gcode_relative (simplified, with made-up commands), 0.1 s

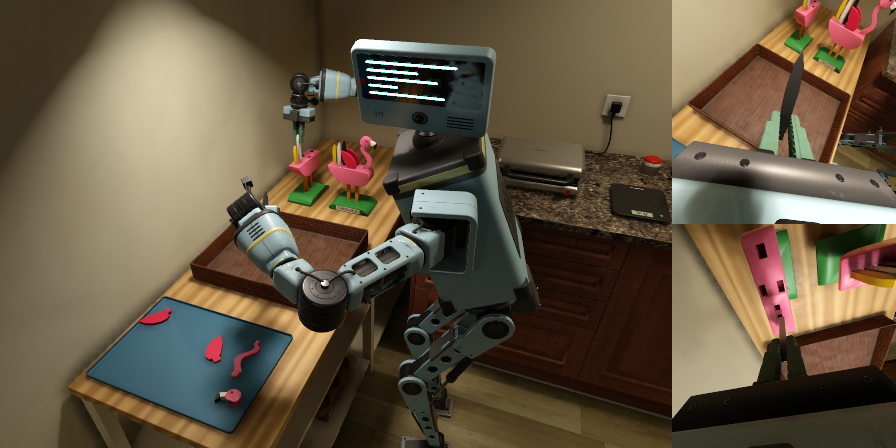R 595 -403 274, 4 19 -98, -97 23 0, 9. L 520 168 291, 15 -75 -64, -98 -19 0, 13. Base. Camera 57 1173 1010, 21 -80 -56, -97 -23 -3

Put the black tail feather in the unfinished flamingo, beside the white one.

T1 G91 G1 X1.0 Y0.7 Z-2.9 A-0.1 B-0.1 C0.0 S0.1
T2 G91 G1 X0.0 Y0.0 Z0.0 A0.0 B0.0 C0.0 S0.0
